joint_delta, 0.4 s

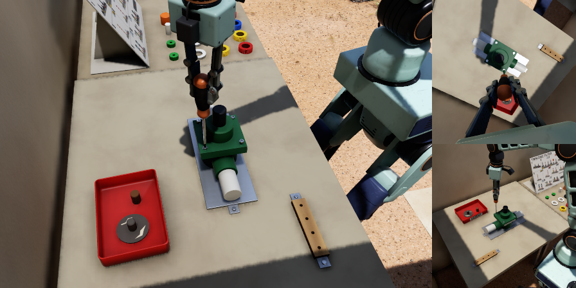R joints 3 20 3 93 -1 67 148, 521 -4 262, 0 0 -100, -54 84 0, 28. Torso joints 346. Base. Camera 726 516 717, -27 -62 -74, -92 40 1

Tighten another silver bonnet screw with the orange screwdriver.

R535498542493485512219472
